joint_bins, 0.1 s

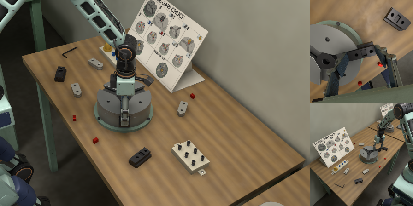R joints 12 35 -16 108 15 39 -7, 460 -198 96, 1 0 -100, -50 -87 -1, 78. Torso joints 395. Base. Camera -74 -1066 1049, 46 60 -66, 83 -55 8

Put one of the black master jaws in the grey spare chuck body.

125 129 128 127 128 128 132 119 128 128 128 128
